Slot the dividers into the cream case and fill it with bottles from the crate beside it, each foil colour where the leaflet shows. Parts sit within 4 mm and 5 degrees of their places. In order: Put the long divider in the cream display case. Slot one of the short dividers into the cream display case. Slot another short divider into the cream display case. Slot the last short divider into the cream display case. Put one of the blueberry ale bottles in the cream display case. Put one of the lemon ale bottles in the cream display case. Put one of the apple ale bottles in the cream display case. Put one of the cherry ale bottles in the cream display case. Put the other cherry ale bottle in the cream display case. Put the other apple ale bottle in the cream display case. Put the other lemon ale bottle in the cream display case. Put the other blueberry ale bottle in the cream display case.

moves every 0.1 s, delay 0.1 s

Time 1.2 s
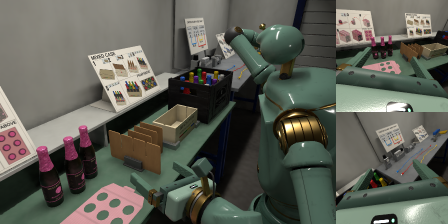C524 R634550600466507594594510533110e583528539 L496583352436507576576521562110e587625318

hold
R501498500 L501498500
R502494500e501496500 L501493500e502493498
R502489499e501492499 L501488500e504486497
R502484499500500501500e501489498 L502483499500500501500e505480496
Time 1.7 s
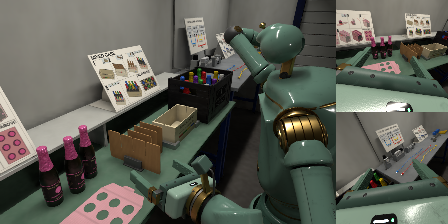C524 R634548600466507594594510533110e584527539 L496581352436507576576521562110e587624317

R502480500e500487498 L502479499e504477496
R501475500e499486497 L501475500e503474495
R501473500e498487497 L501473500e502472494
R500474500e498488497 L501475499e502474495
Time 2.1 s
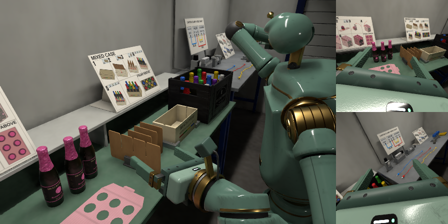C524 R635538599466507594594510533110e584522538 L496571352436506576576522562110e588614315

R500478500e499488497 L500478500e502476496
R500481500e500488498 L500480500e503478497
R500480500e500488498 L501480500e503478498
R500479500e500488498 L501479500e503477498
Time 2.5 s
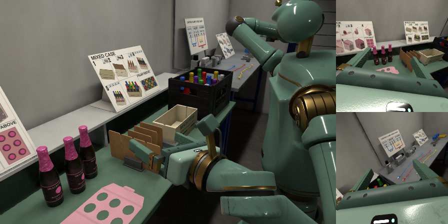C524 R635529599466507594594510533110e583517537 L496562352436506576576522562110e589603313

R500478500e500488498 L500478500e502476497
R500480500e500488498 L500480500e502477497
R500480500e500489498 L500480500e502477497
R500480500501500500500e500490499 L500480500e502478498
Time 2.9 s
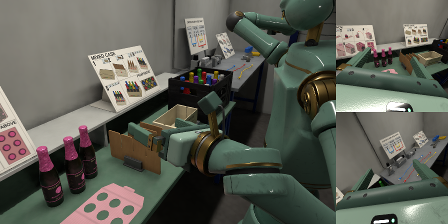C524 R635519599466507594594510533110e583511536 L496553352436506576576522562110e590593312

R500479500e500489499 L500480500e502477498
R500480500e500489499 L500480500e503477498
R500479500e500489499 L500479500e502476497
R499480500e500490499 L500480500e502477497
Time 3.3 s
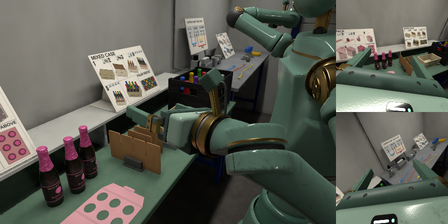C524 R635510599466507594594510533110e583507536 L496544352436506576576522562110e591583311

R499480500e500491500 L500481500e502478498
R499480500e500491501 L500480500e502477498
R500478500e501492501 L500478500e502475497
R500480500e501494502 L500481500500500499500e502476497
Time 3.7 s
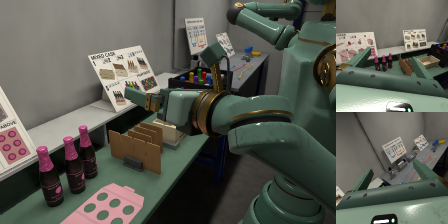C524 R635502599466507594594510533110e582503535 L496535352436506576576522562110e592573310

R499484500e501496503 L500485500e503479499
R499489500500500499500e500499503 L500490500e504484500
R499494500e501504504 L500495500e502490499
Re501506503
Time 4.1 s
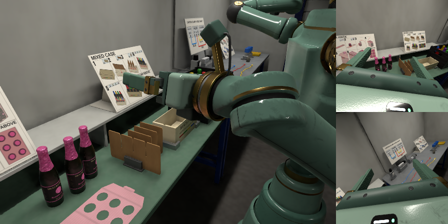C524 R635495599467507594594510533110e582501536 L496529352436507576576521562110e593564310

hold
hold
R501499500
hold
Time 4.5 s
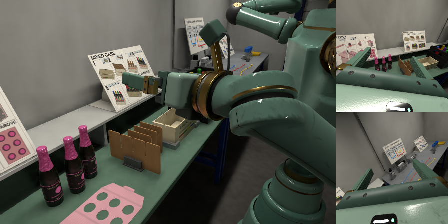C524 R634495600467507594594509533110e582503537 L495529352436507576576521562110e593563309

B502496494
B508484480
B514471463
B519461450
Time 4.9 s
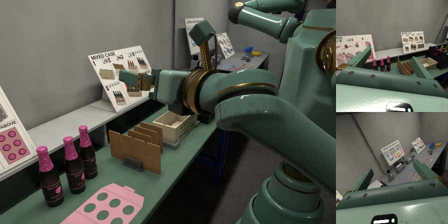C524 R641494603471506595595509529110e585503542 L492530361439506579578521559110e589563314

B521455444
B521456445
B517463454
B512475469
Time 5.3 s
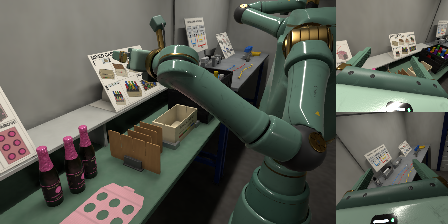C524 R666496623486507599599509513110e600503568 L480529409453507588587521545110e569563343

B506489487
hold
hold
hold
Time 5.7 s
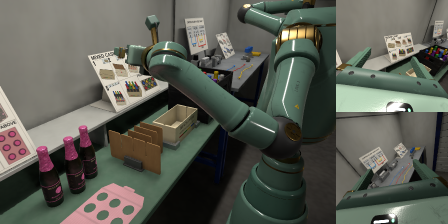C524 R672495625490507599599509509110e607503577 L478529418456507590588521542110e563563354

hold
hold
hold
R502500498499501498500
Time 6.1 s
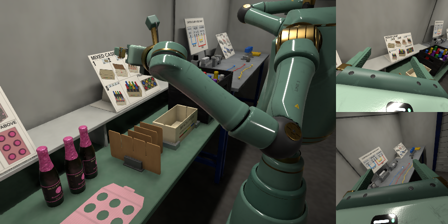C524 R672496626490507599599509509110e607503577 L479529419456507590588521542110e563563354

R504503501497503496500
R506506502495504495500
R508506502494505494500e500515505
R510506500493507491500e501520506
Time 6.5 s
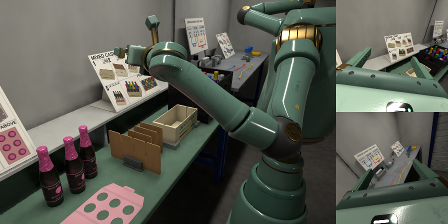C524 R674497626495513599600504505110e607505578 L479529419456507590588521542110e563563354

R512506500493509489500e502524506
R514505500492510488500e503524506
R515504499491512486500e504528506
R517500497491513484500e506531507
